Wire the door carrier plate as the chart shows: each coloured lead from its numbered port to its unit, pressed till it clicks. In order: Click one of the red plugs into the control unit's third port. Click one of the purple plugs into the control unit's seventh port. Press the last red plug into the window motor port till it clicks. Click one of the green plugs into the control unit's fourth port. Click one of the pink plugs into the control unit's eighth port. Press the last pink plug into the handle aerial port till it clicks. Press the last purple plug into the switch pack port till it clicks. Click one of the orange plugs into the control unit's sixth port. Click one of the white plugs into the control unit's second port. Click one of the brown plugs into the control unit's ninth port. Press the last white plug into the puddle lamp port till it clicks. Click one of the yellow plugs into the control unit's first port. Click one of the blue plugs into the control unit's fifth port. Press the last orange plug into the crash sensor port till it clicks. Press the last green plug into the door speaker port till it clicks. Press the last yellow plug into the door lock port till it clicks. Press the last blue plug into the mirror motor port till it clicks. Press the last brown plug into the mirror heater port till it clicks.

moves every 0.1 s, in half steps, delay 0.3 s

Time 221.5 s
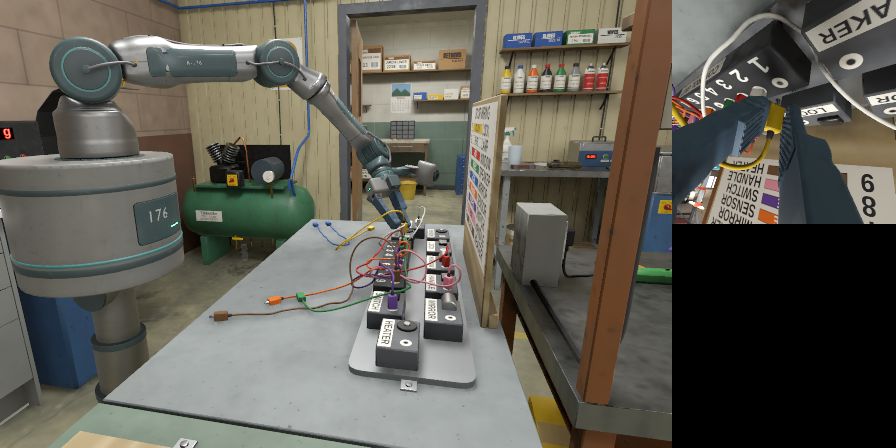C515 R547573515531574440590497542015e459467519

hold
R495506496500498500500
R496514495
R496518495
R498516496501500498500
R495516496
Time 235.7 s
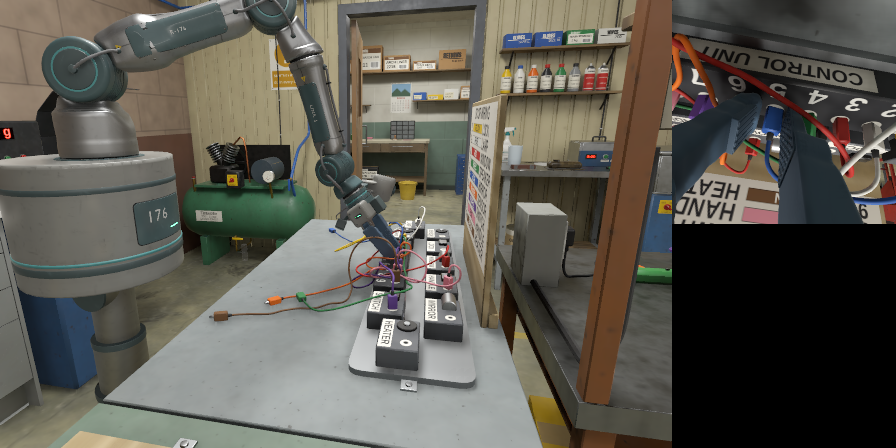C515 R537581482558580484533495594019e464441487

R473462503502500501500
R462442505502498504503
R451424499505492511500
R443414493509486519503
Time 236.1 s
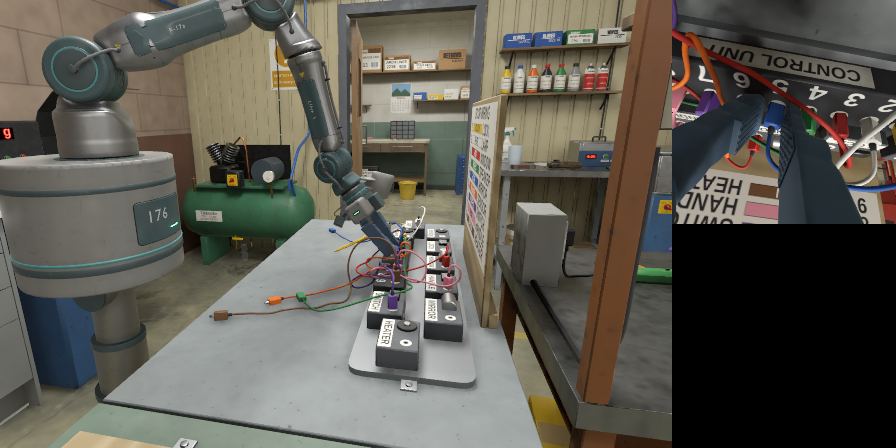C515 R534577482558580484533495594019e463436488

R439414482513480527500
R432426475514474535500
R422450465512468548500
R413474459506462559500
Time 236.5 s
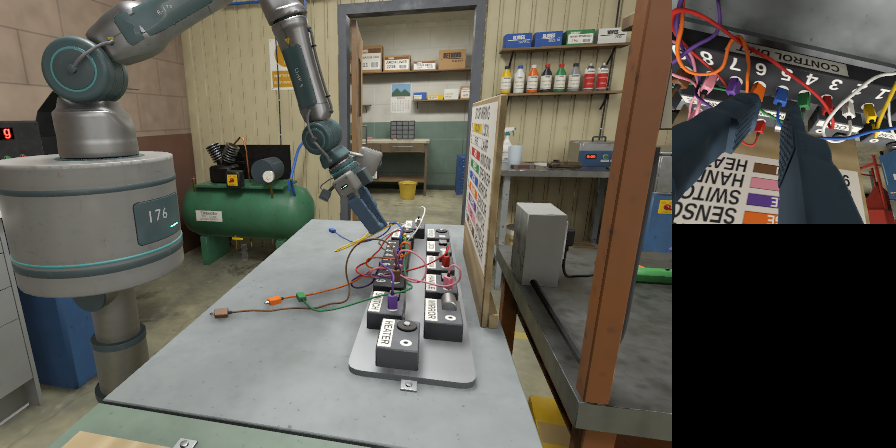C515 R523560481549587494525493597023e453417482

R409496451499460566503
R406510446493456571500
R406518446485454575500
R408526446478454578500
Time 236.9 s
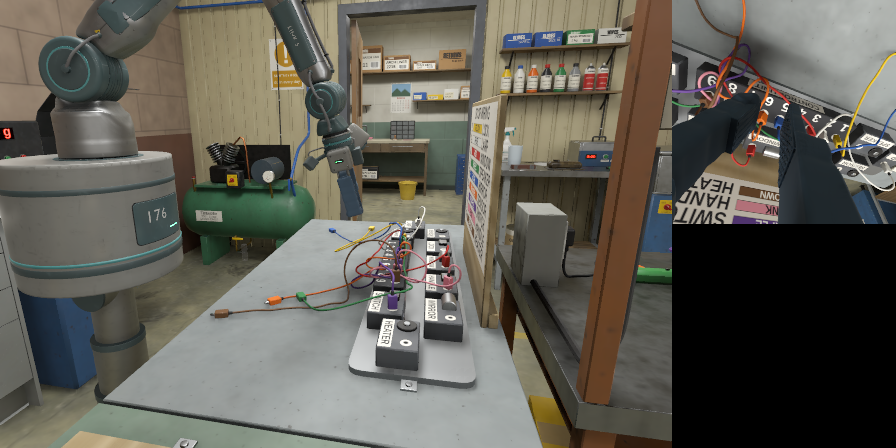C515 R506554474513599506502494600026e447409471

R414540448473456577500
R422556451470458575500
R430572457469462569500
R441580462471470560500
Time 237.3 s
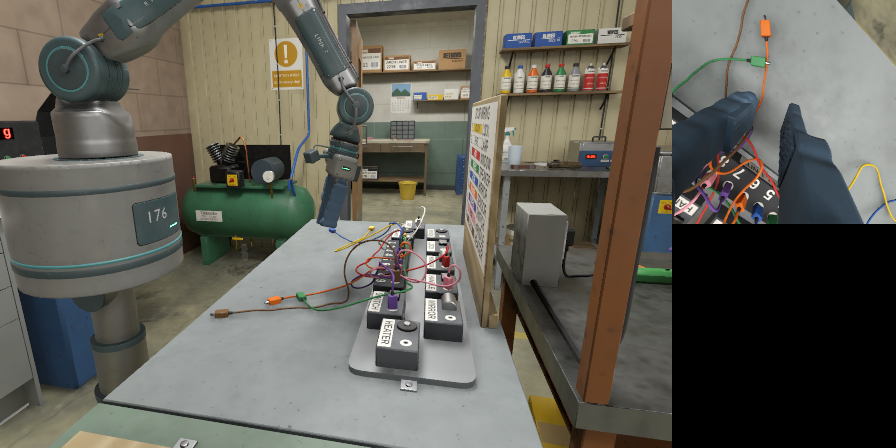C515 R488559462461592489471500596026e457423471

R449578468477478545500
R459564475483484530500
R471542482
R483524490496496505500
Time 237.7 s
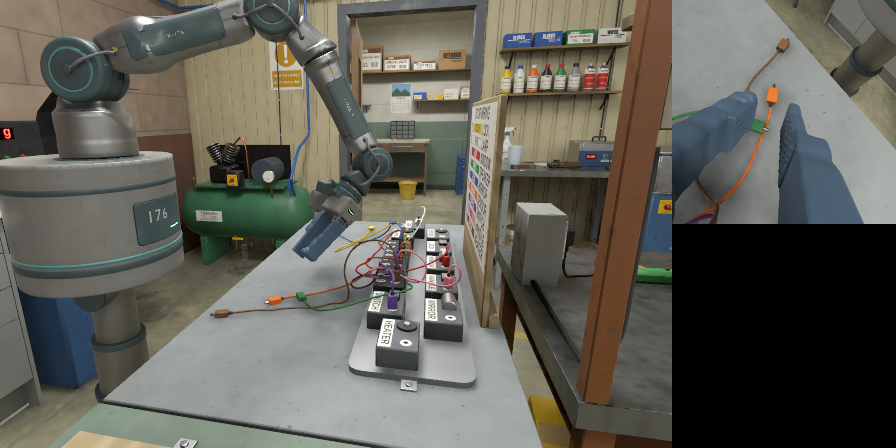C515 R476575455433563462451500587026e469454477

R492510494
hold
hold
hold
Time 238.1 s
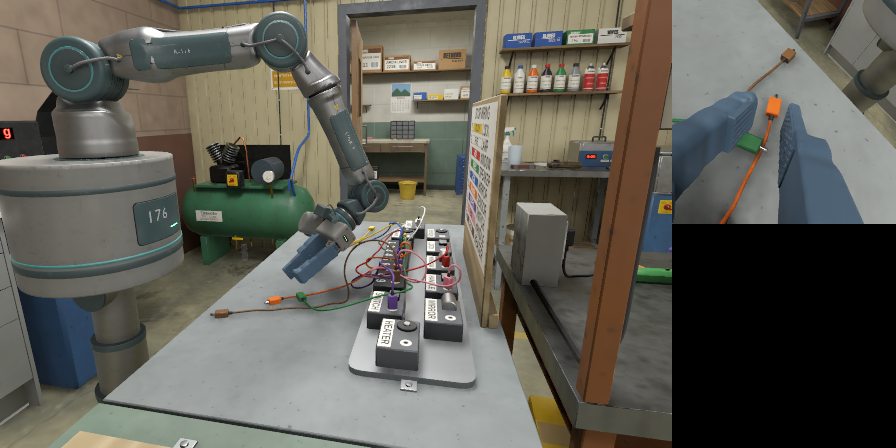C515 R472582452430557456447500585026e471463478

R487506491
R476516482
R468524476501498498500
R468524476
R473522483
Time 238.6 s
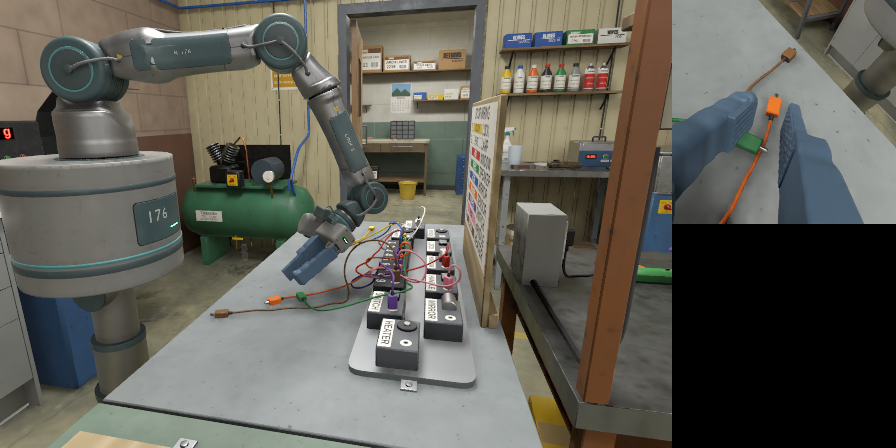C515 R471583451430557456447500585026e471463477

R481518491
R490514497
R490516497
R489518495
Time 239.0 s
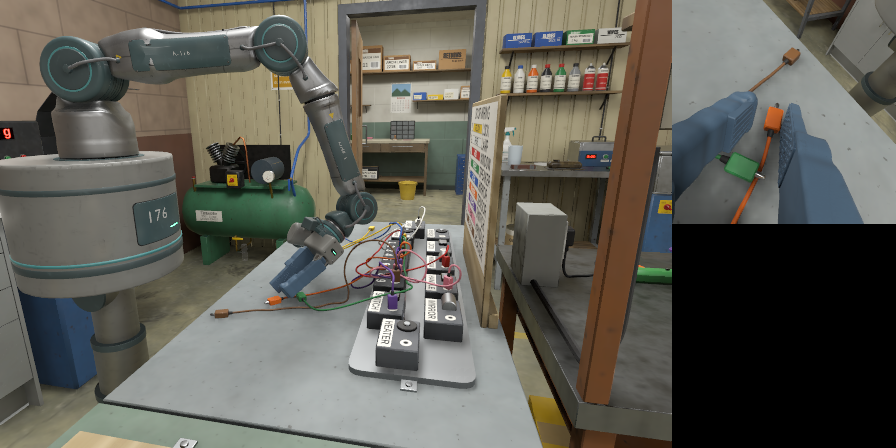C515 R465588447431558456446500584026e471465475

R489520492
R490520490
hold
hold
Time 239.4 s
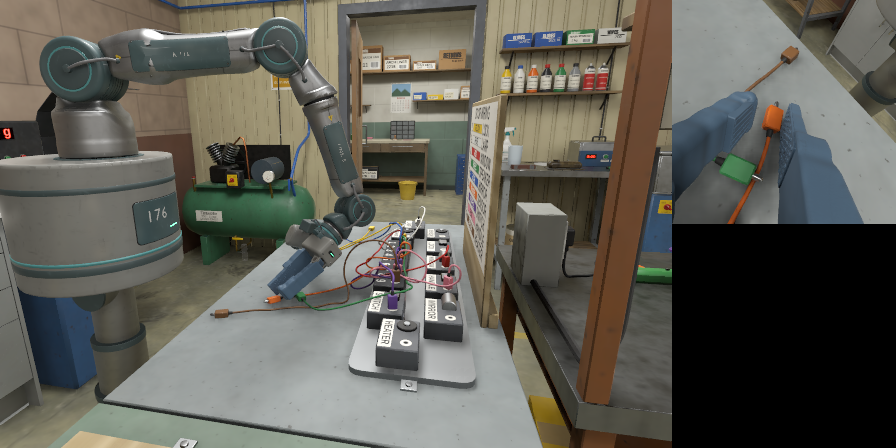C515 R465589448431557456446500584026e471466476

hold
R492500497
R491498496
hold
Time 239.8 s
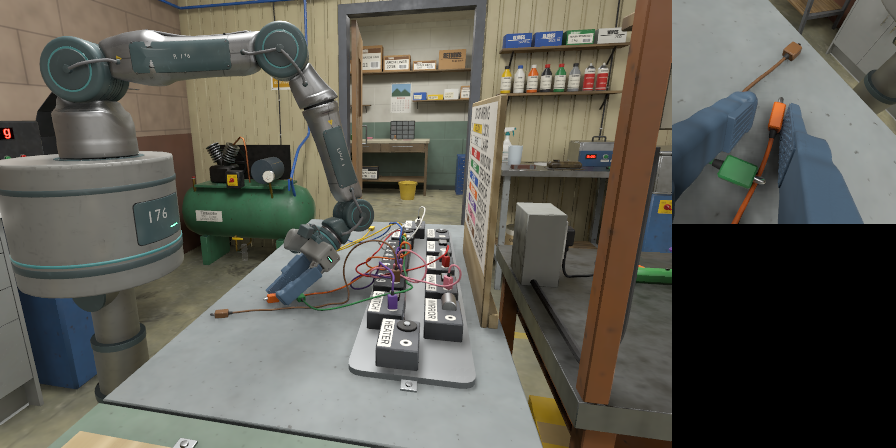C515 R464591447431558456446500584026e471467475

R494500495
hold
R497500498500500500474
hold
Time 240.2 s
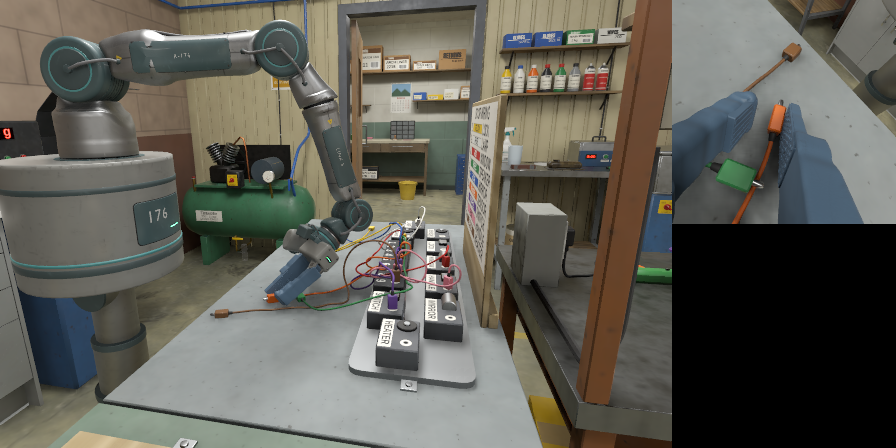C515 R463591447431558456446500584026e471466475

hold
hold
hold
hold
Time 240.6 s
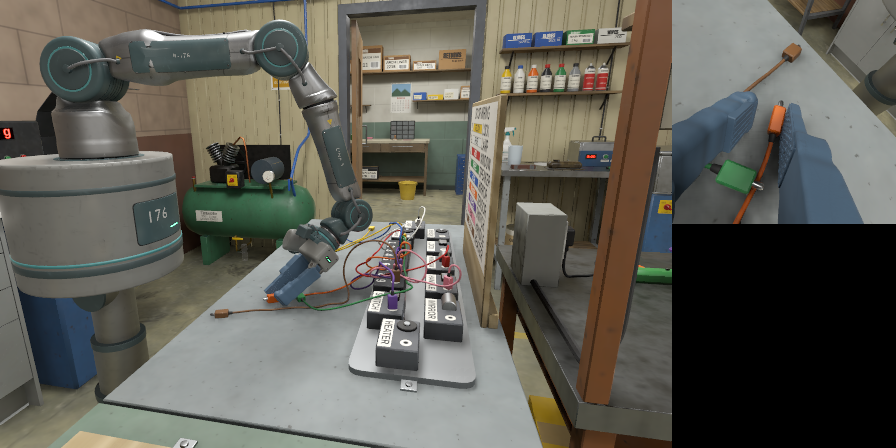C515 R463591447431558456446500584013e471466475

hold
hold
R498498499
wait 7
R498498499500500500510
R498498499500500500506
hold
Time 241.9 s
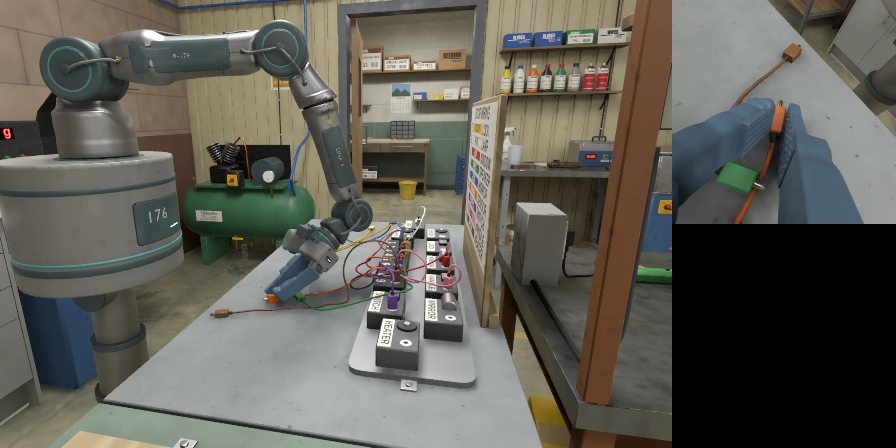C515 R463591446431558456446500584011e471467475

hold
hold
R499496502
R500496503
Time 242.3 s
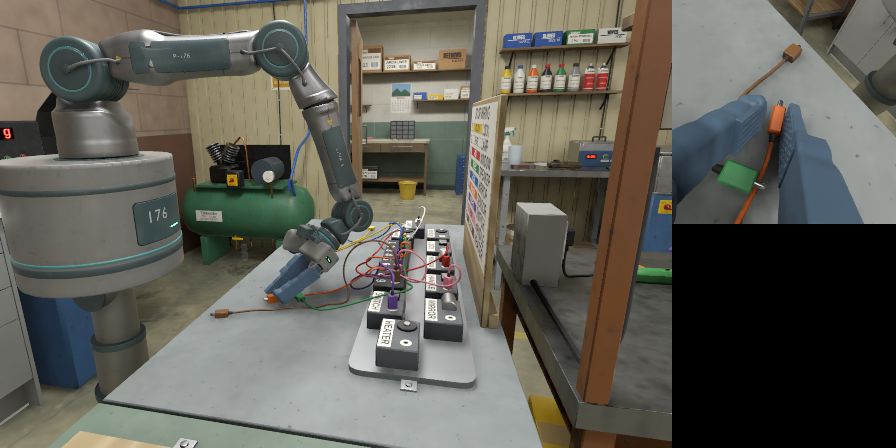C515 R463591446431558456446500584017e471467475

R500498503
R502502501
hold
hold
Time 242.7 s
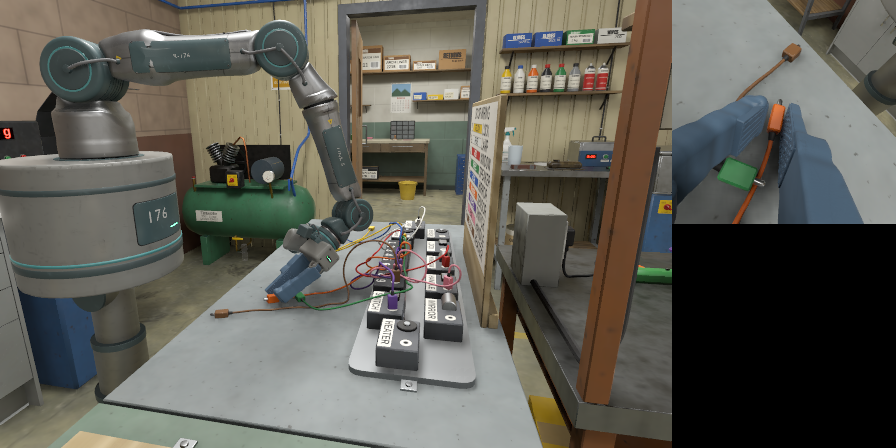C515 R464591447431558456446500584017e471467475

R498500499500500500483
hold
hold
hold
hold
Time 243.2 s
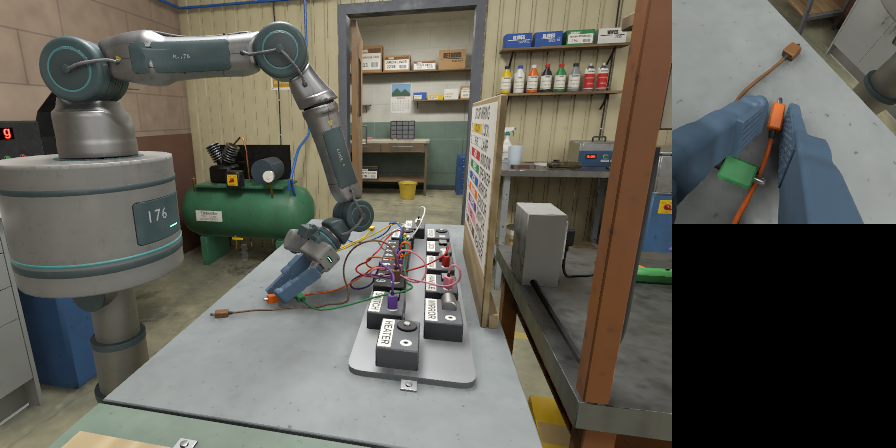C515 R464591447431557456446500584017e471467475

hold
R500488500
R504476505500498497500
R507460520495494494500
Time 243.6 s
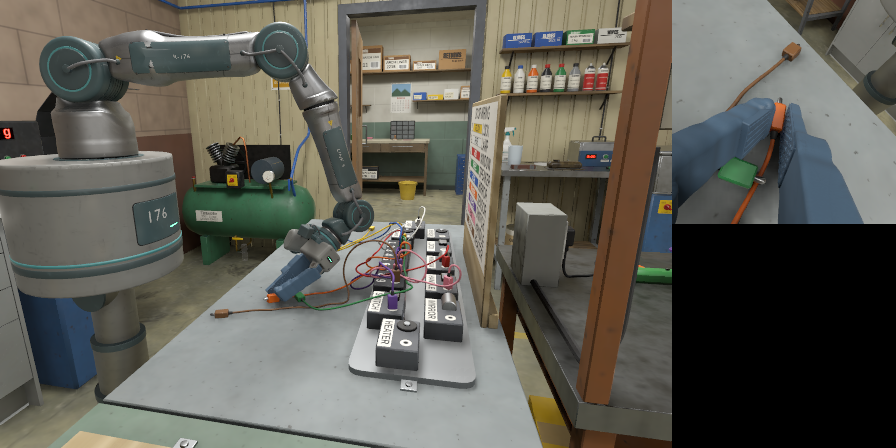C515 R464591447431557456446500584010e471467475

R515450538491488489500
R526450563487482481500
R533456584484476474500
R538460597485474469500
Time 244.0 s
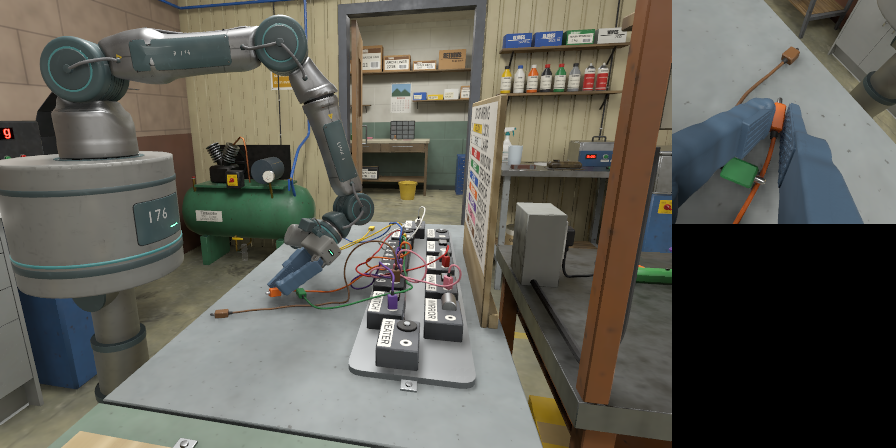C515 R465586450434558453444504583010e470459481

R543462598487476463500
R556462593493484455500
R569462585497490446500
R589458575504498436500
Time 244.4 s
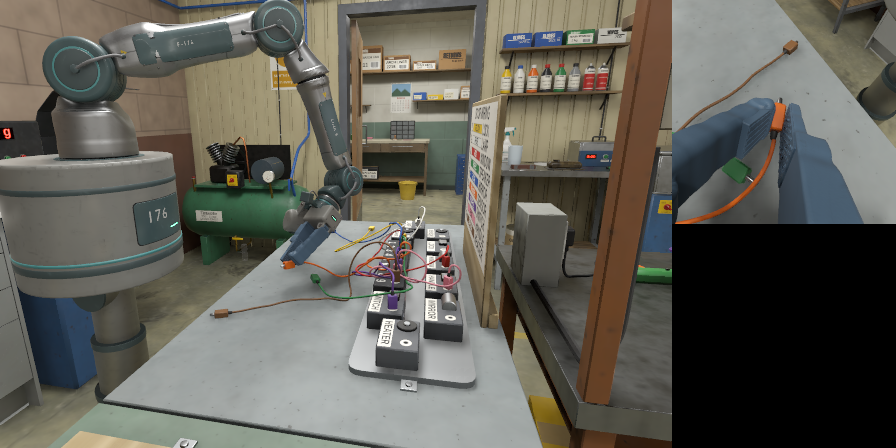C515 R473577468456563436433525570010e463448502

R607456568511504431500
R618454562516512430500
R622454560519514430500
R622452560525516432500
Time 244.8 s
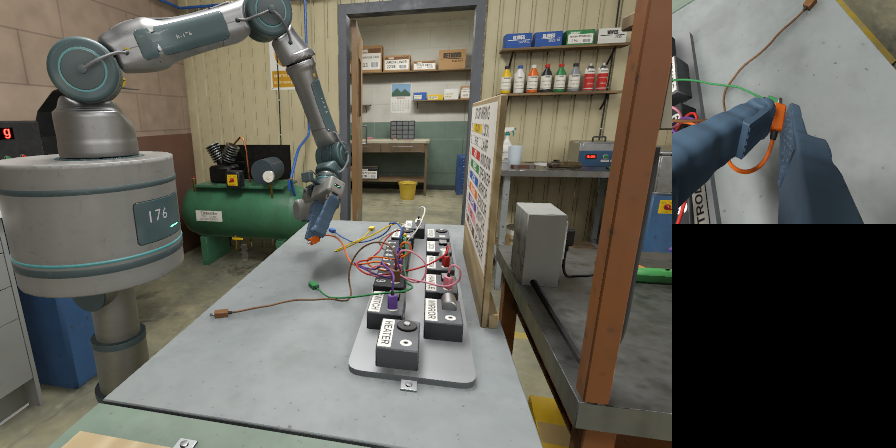C515 R490569486488574434446551567010e455436511

R621454561528518434500
R621464561532518439500
R620478560534518443500
R618496559535516449500
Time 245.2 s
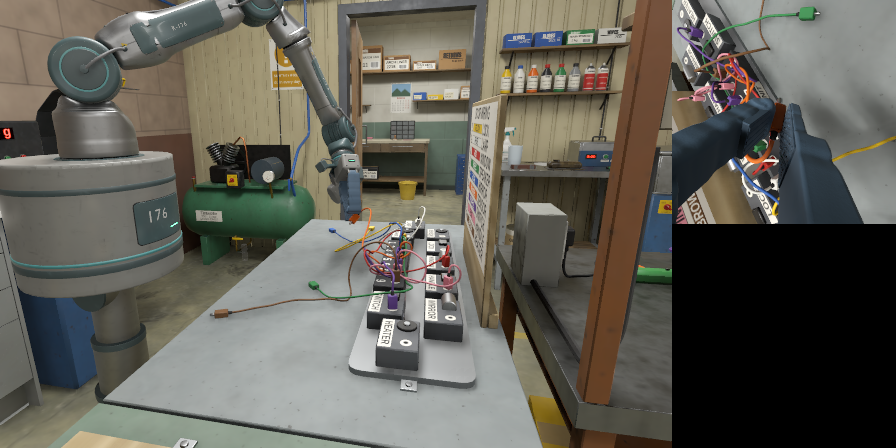C515 R516559499520581445483558580010e452430511

R616512558535516456500
R615522556535514459500
R613528555537514460500
R606532552536512464500
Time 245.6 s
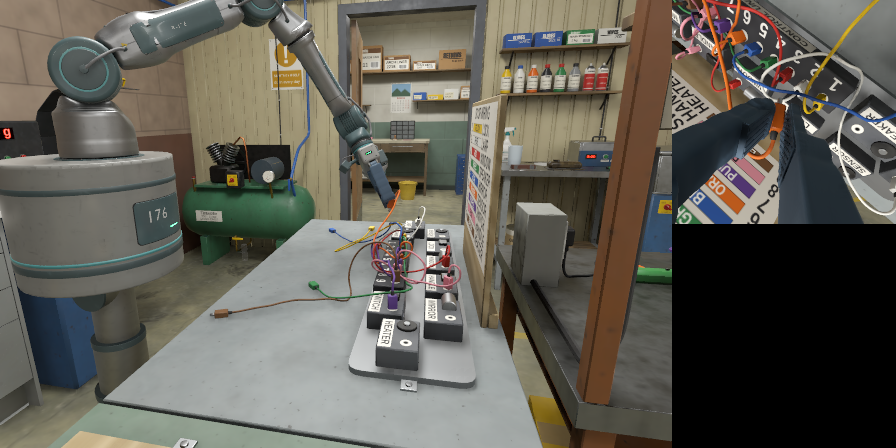C515 R541556512544580460515538591010e455436512

R596534548534508468500
R576538538526506474500
R553542526517504483500
R529536514509500491500
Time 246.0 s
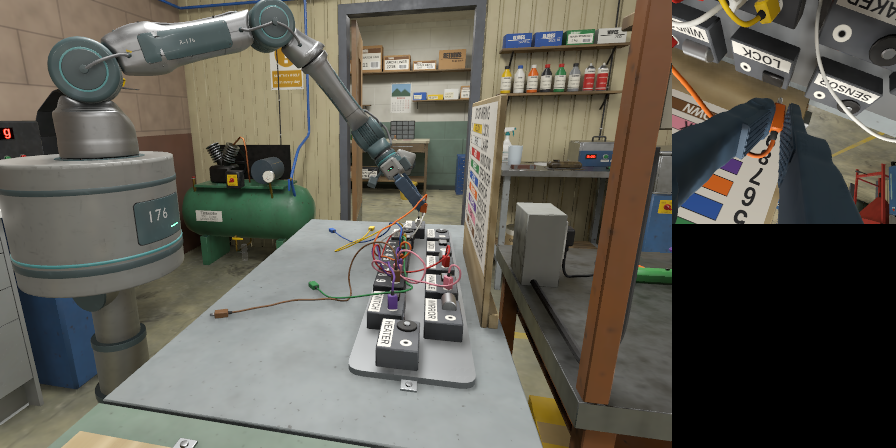C515 R565563524560575474531508595010e460453513

R512526504
R501512498
R498504496501500498500
hold
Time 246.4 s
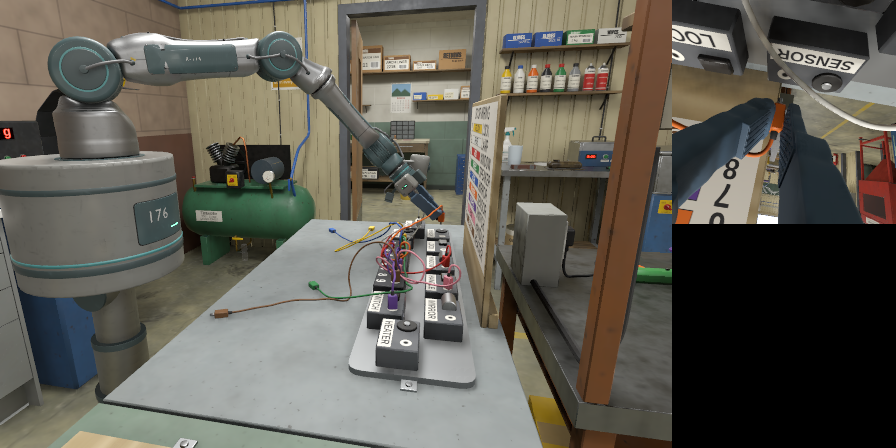C515 R575571530567571480534494594010e462466513

hold
hold
hold
R495496496
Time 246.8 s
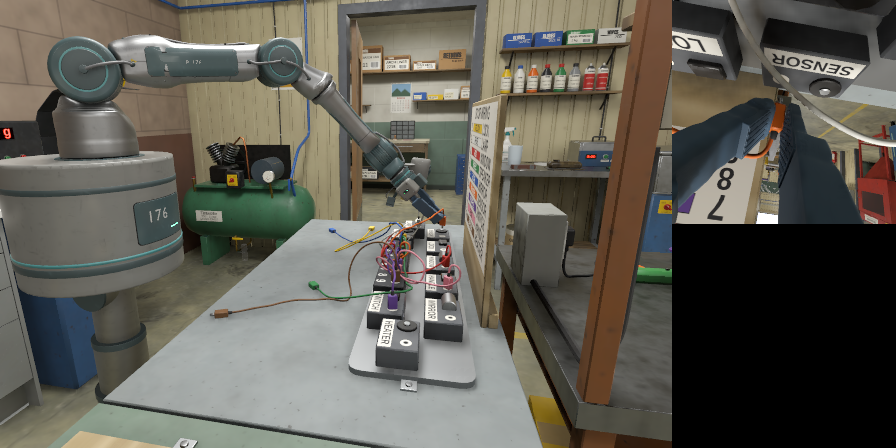C515 R575572530568571481533494594010e463467513

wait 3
R496506495
R496516495
R496520495
R498516496
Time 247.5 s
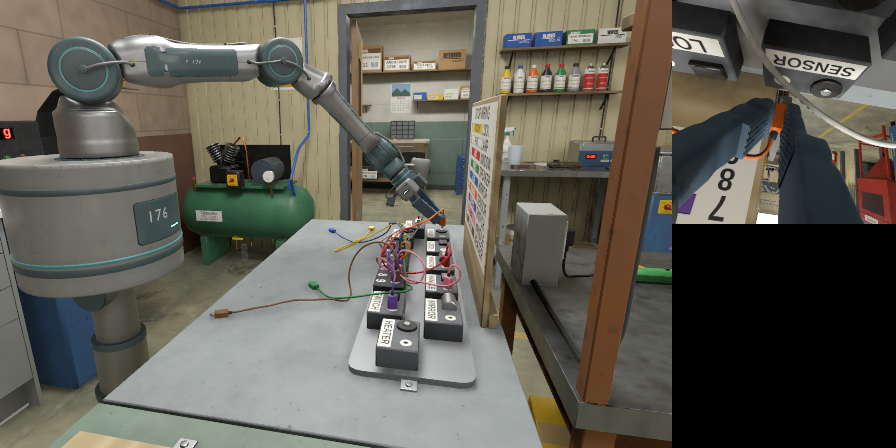C515 R575573530568571481533494594010e463468513

R497514498
R495516496
R495516496
R496518495
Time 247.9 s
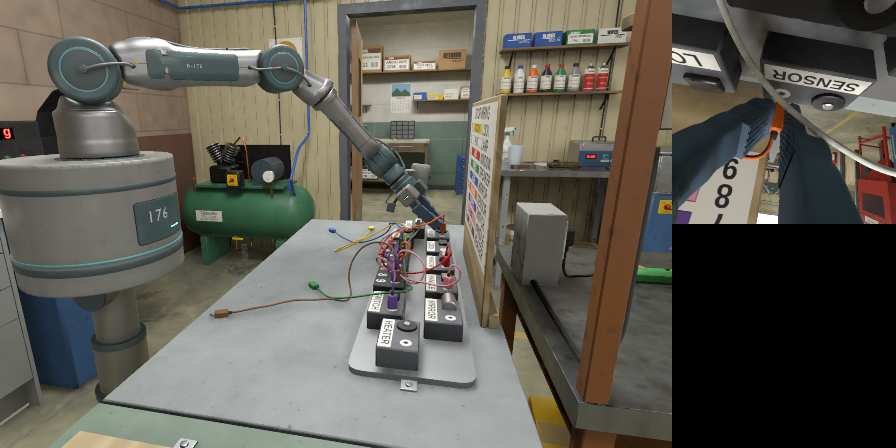C515 R576577529567571481534494594010e463472513

R496524495499500502500
R496526495
R496524495
R496516495
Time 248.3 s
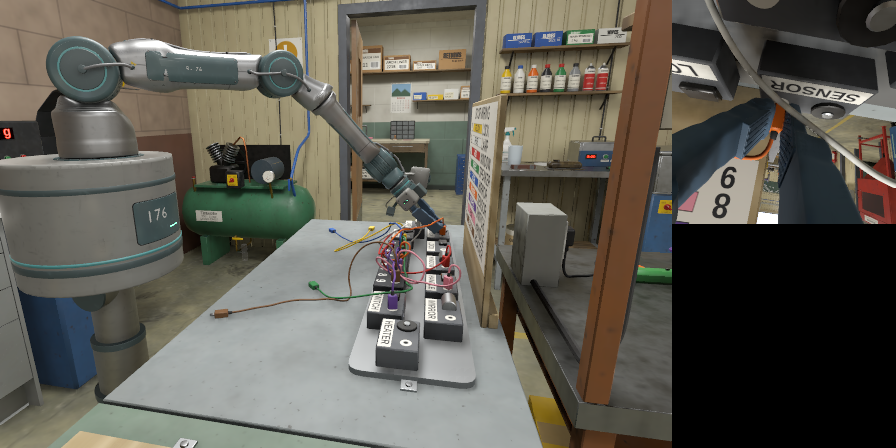C515 R576579529568571480533494594010e463475513

R496506495
R495494496
R495492496
hold
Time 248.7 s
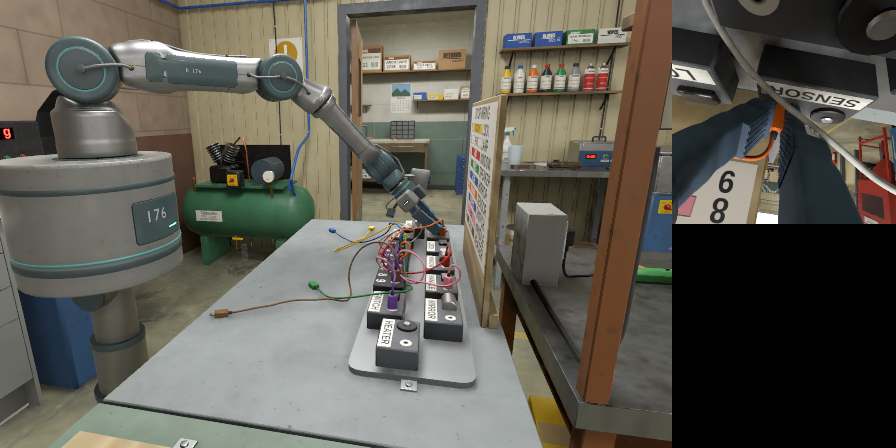C515 R576580529568571480533494594010e463476513

hold
R495492496500500500511
hold
hold
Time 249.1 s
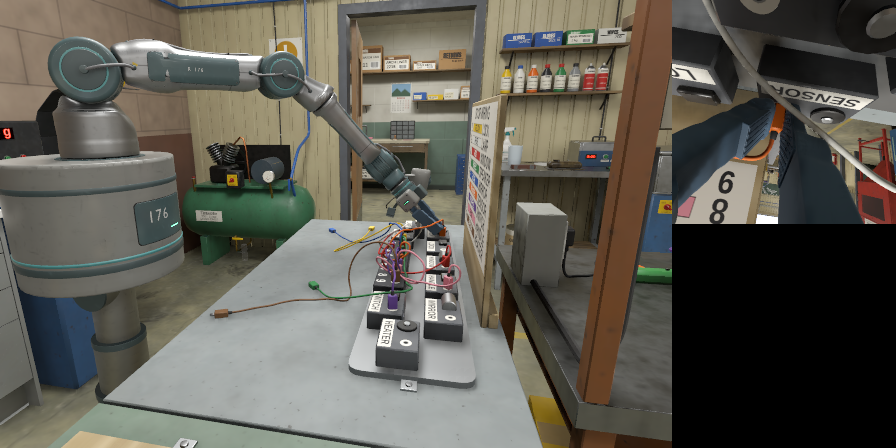C515 R576580529567571480533494594010e463474513

hold
R494494498
R487488501
R478476504
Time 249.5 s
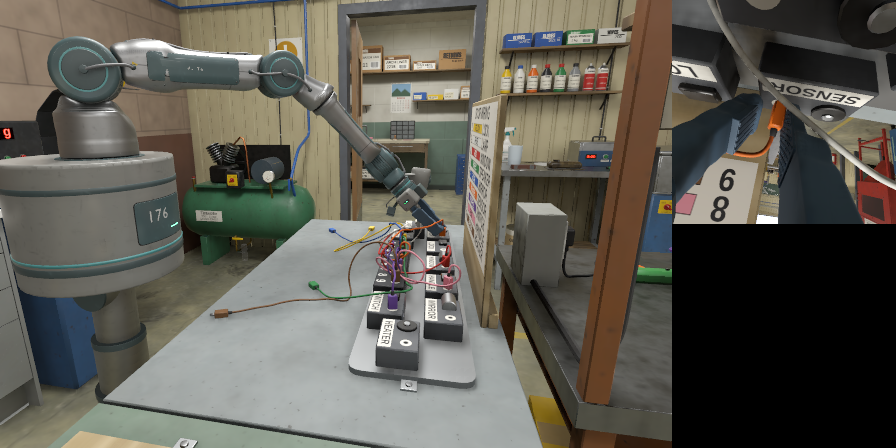C515 R576580529567572480533494594021e463474513

R465458507
R454440501498502503500
R445422490494506508500
R440412471491510516500
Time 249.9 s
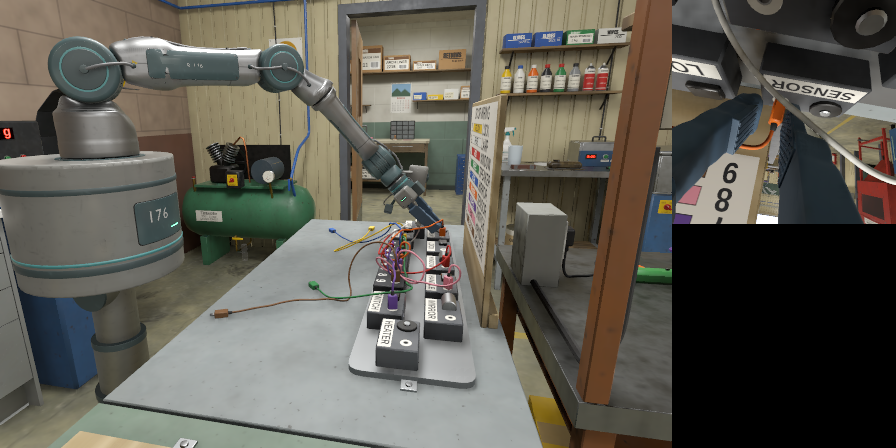C515 R572575530567571481533494594021e462467514

R434412447491516526500
R425428426492518534503
R416452412495518541500
R407474403499518546500
